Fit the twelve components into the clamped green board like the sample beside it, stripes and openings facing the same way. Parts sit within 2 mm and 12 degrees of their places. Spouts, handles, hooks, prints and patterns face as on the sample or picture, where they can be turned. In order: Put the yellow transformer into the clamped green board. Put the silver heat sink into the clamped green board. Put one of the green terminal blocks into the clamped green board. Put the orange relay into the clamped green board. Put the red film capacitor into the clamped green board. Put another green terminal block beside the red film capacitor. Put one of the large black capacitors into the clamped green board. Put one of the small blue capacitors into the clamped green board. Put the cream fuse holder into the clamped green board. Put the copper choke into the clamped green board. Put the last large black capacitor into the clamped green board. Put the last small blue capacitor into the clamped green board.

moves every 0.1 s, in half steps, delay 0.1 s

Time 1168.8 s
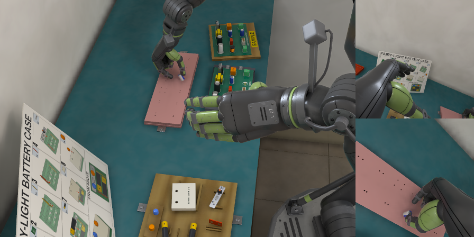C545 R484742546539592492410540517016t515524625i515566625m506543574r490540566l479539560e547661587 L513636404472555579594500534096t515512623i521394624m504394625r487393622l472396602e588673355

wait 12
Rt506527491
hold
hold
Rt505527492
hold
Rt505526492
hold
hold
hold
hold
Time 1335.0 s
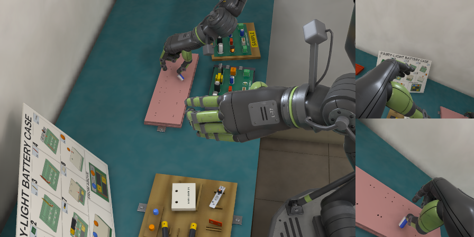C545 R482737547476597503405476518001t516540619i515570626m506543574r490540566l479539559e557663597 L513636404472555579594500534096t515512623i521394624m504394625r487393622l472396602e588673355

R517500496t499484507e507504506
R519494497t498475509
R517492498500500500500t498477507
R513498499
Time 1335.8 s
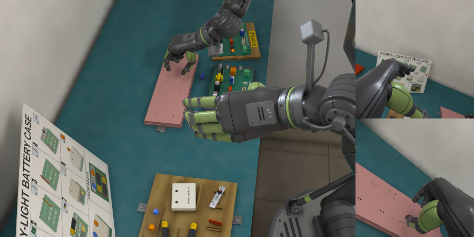C545 R485738546476597504405475518018t515524624i515570626m506543574r490540566l479539559e559663598 L512636404472555579594500534096t515512623i521394624m504394625r487393622l472396602e588673355

hold
hold
hold
hold
Re505516503
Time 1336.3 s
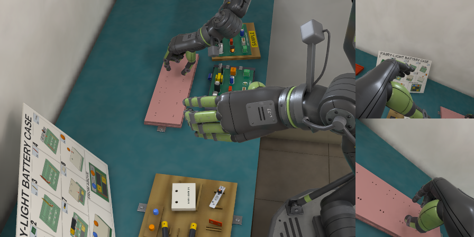C545 R486738546475597504405475518018t515524625i515570626m506543574r490540566l479539559e559663598 L512636404472555579594500534096t515512623i521394624m504394625r487393622l472396602e588673355

R502498499e514532510
Re518542511
Re518542509
Re517540506
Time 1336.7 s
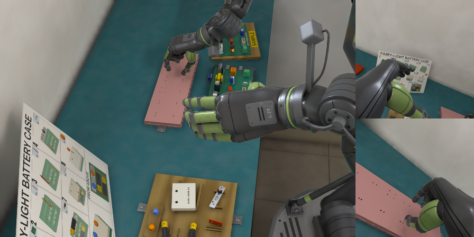C545 R486738546476597504405475518018t515524625i515570626m506543574r490540566l479539559e561669600 L512636404472555579594500534096t515512623i521394624m504394625r487393622l472396602e588673355

Re517540504
Re516540502
Re516538502
Re516540500
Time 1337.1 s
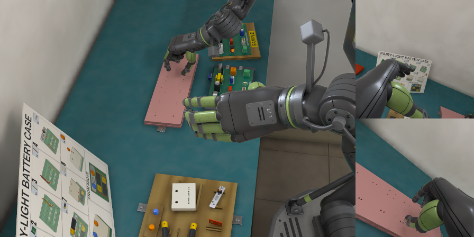C545 R486738546476597504405475518018t515524625i515570626m506543574r490540566l479539559e565677601 L512636404472555579594500534096t515512623i521394624m504394625r487393622l472396602e588673355

Re517542498
R500498498e516542496
Re516542494
Re516542492
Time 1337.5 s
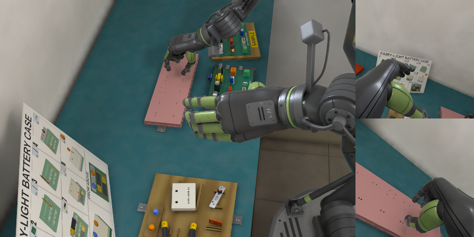C545 R486738546476597504405475518018t515524625i515570626m506543574r490540566l479539559e568686601 L512636404472555579594500534096t515512623i521394624m504394625r487393622l472396602e588673355

Re517544490
Re517546488
R502496500t500495500i500505500e515534491
R504492501498498501500e511512499
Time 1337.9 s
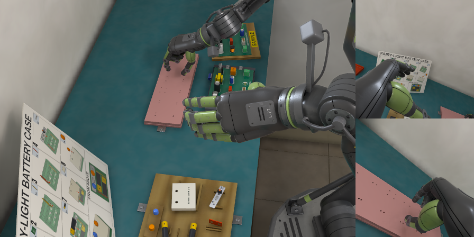C545 R486738546476597504405475518018t515524625i515570626m506543574r490540566l479539559e572695599 L512636404472555579594500534096t515512623i521394624m504394625r487393622l472396602e588673355

R506488501496488499500
R511486505492476498500
R518488509487462495500
R526494511482448489500
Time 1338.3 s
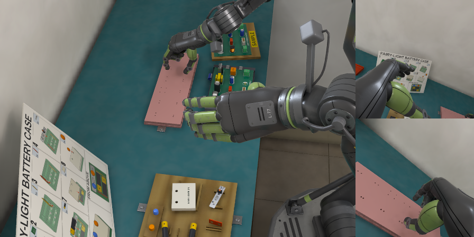C545 R486736547476597499403476510025t515519625i515575626m506543574r490540566l479539559e575694601 L512636404472555579594500534096t515512623i521394624m504394625r487393622l472396602e588673355

R524496510480444489500
R520496509482450489500
R517498508486456490500
R515498508488458491500
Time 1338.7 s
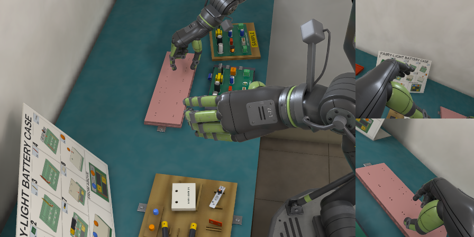C545 R492735548487597480405483476025t515519625i515575626m506543574r490540566l479539559e582683609 L512636404472555579594500534096t515512623i521394624m504394625r487393622l472396602e588673355

R517498506487454486500
R519498505487448484500
R520496503487444484500
R524498504488438481500
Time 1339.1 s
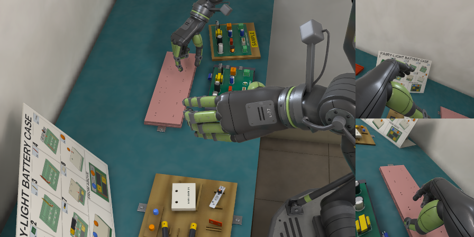C545 R495735549505595471416488447026t515519625i515575626m506543574r490540566l479539559e580681608 L512636404472555579594500534096t515512623i521394624m504394625r487393622l472396602e588673355

R526500504489430477500
R524506502494428476500
R522512501498434477500
R520516501500446482500
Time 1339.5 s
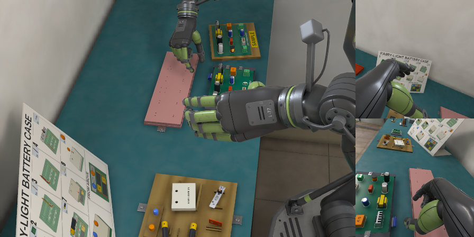C545 R501736550533590473449493414026t515519625i515575626m506543574r490540566l479539559e567688599 L512636405472555579594500534096t515512623i521394624m504394625r487393622l472396602e588673355

R516518500502458484500
R512516501502472490500
R508512502503486497500
R504506501502496499500
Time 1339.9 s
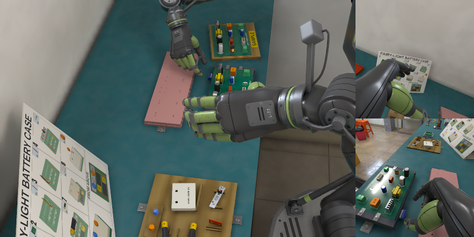C545 R505740550550586487478498402026t515519625i515575626m506543574r490540566l479539559e556690589 L512636404472555579594500534096t515512623i521394624m504394625r487393622l472396602e588673355

R502502500
R502498500500500500500
R502498500
Rt500503500i500496500
R506506500t500506499i500496499r500500499
